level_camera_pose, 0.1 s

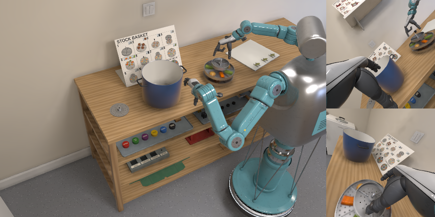R 408 1113 1611, -8 96 -27, -97 -1 26, 56, tips 15 -1 126, 15 96 126, 6 44 74. L 177 1036 1159, -11 94 32, 31 34 -89, 96, tips 15 12 123, 21 -106 124, 4 -106 125. Base. Camera 2128, 2 70 71, 100 -3 0
R602778653492596473403499526056t500500500i500500500m500500500 L544759540489594532531534411096t500500500i500500500m500500500 B500500500

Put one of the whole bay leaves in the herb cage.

R602778653492596473403499526071t500489497i500509498
